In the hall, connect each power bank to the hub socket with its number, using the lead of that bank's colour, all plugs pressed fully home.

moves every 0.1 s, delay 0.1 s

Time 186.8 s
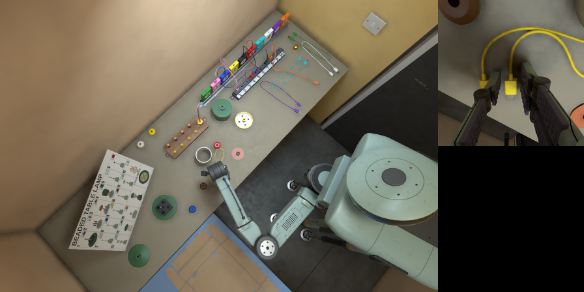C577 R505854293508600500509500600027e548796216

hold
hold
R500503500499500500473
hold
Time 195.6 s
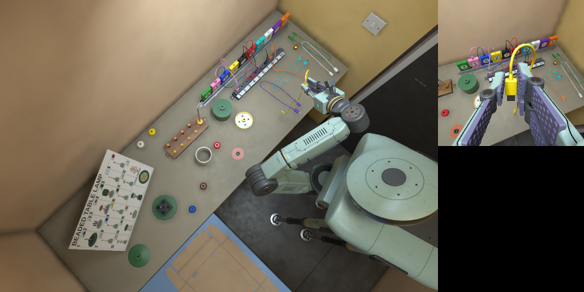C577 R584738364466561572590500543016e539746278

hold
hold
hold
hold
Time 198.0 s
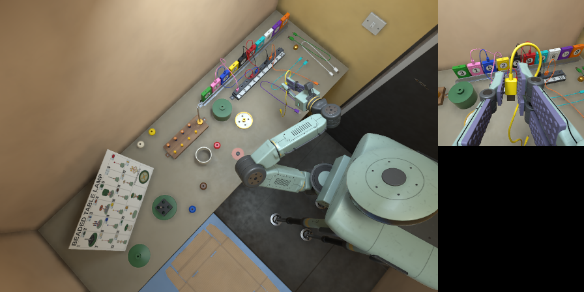C577 R573777384448544573583504556016e530760289

R485542518506496504500e491523520
R483542519506495504500
R483542519506495504500
R482541520505496504500
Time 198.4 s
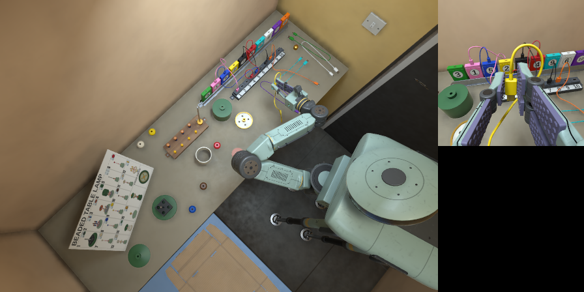C577 R566796392441534573578504562016e528767297

R480539519505496505500
R479538518506496504500
R479537516506497504500
R479536514506497504500
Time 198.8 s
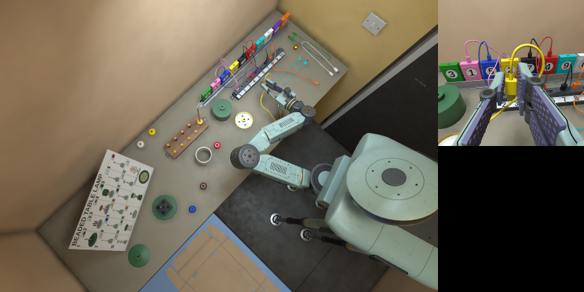C577 R557813401435524572575504567016e527774305

R479535512506497504500
R477534511506496505500
R477529511506496505500
R476526512506497504500
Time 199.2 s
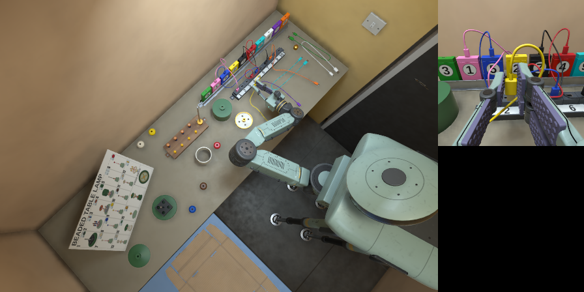C577 R548827406430512570571502571016e526783311

R479520512
R483515513
R486512513500500500500
R487512512
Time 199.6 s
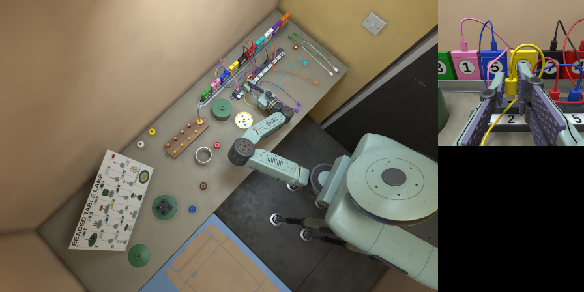C577 R540835411429509569570501572016e525789313

R490511509
R494509506
hold
hold
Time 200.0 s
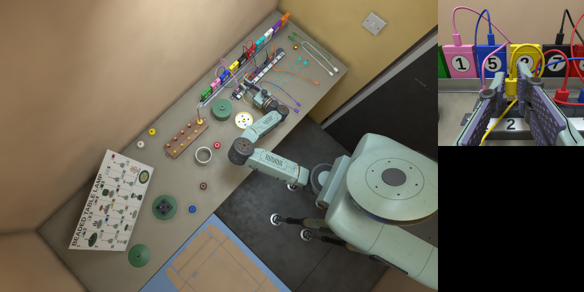C577 R537839414429509570570501571016e525791314

R500500500
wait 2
R500502500501500500500
R501504500
R506503500501500500500e503502507
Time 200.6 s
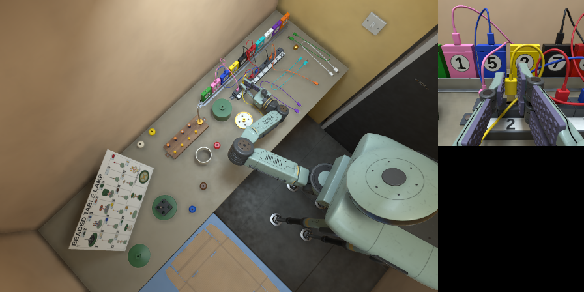C577 R537839414429508570570501571016e525792314

R510501500
R503499500
R492499499
hold
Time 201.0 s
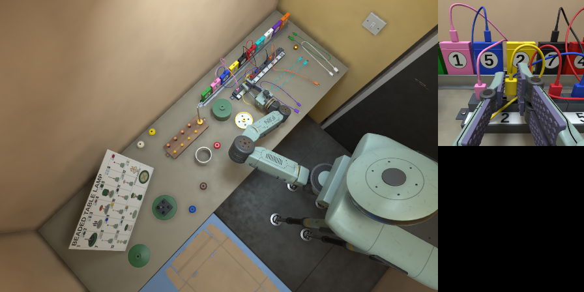C577 R539840415429508570570500571016e526792316

R497500500
hold
hold
hold
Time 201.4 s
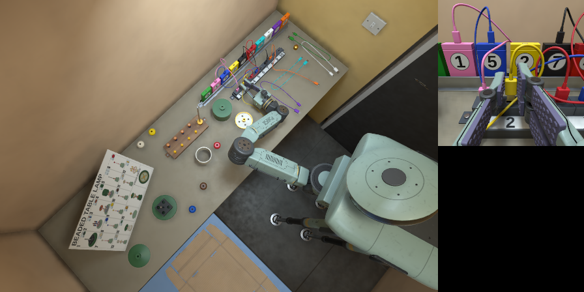C577 R537840414429508570570500571016e525792314

R501500499500499500500
R501502500
R501504501
R499504500
R499504499
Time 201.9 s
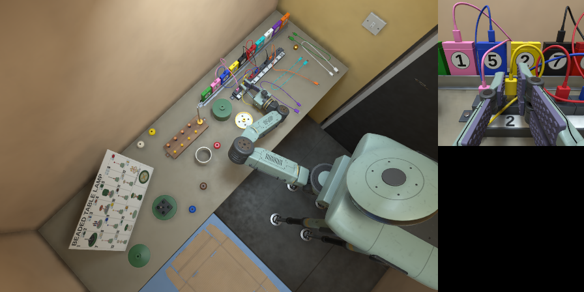C577 R537840414428508569569500572016e525793315

R500506499
R501510500499500499500
R501513500498500498500
R501515500497500498500
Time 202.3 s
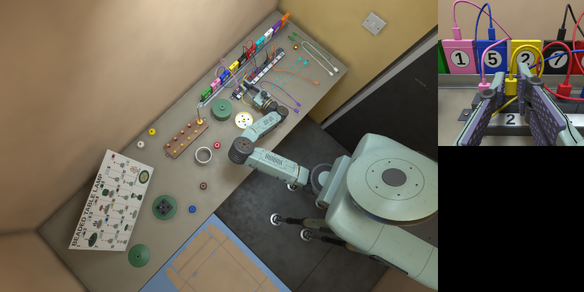C577 R537842414428507569569500572016e525794315

R501518499
R500521499496500496500
R500520499
hold
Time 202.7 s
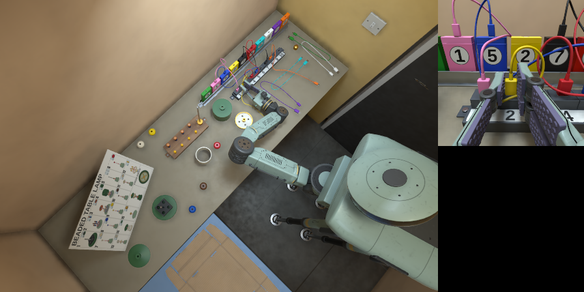C577 R537843414428506569569500572016e525796316

hold
R500509499497501498500
R500501499498501499500
R500499499
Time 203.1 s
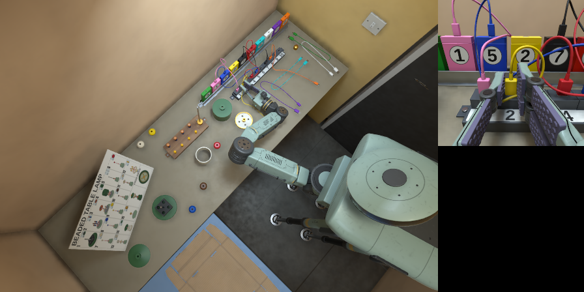C577 R537843414428507569570500572016e525795315

hold
hold
R501499499499499500511
hold
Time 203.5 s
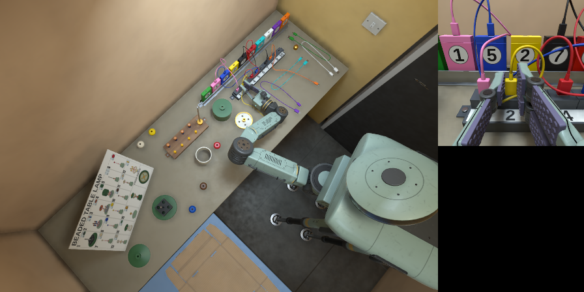C577 R537843414428508569570500572016e525795315

hold
hold
hold
hold
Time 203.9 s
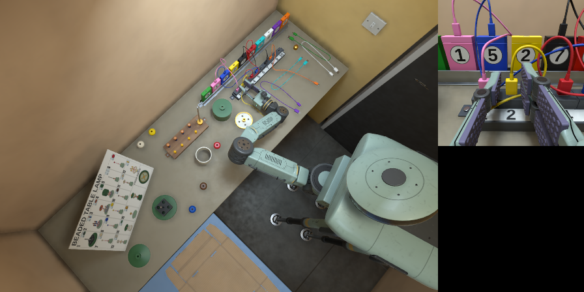C577 R537843414428508569569500572027e525795315

R505499496
R514496487e500496500
R519493481e501494501
R517492483
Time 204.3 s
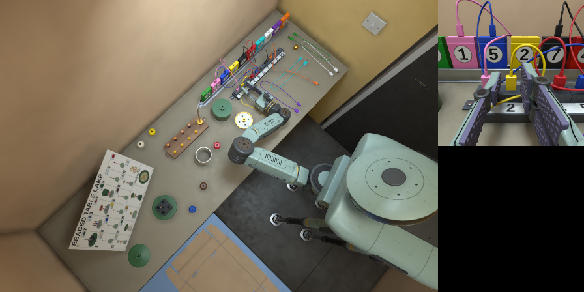C577 R541842410428508569569500572027e525794315

R515492486
R514492487
R513492488
R510494490
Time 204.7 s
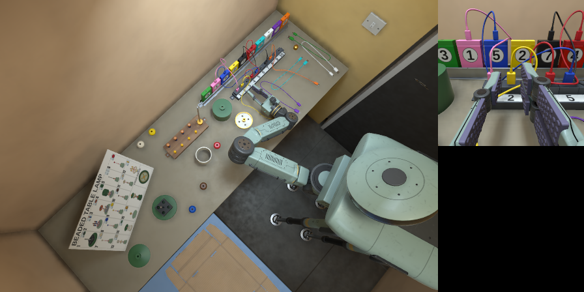C577 R548838404428508569569500572027e525792315

R506496494
R503498497
hold
hold
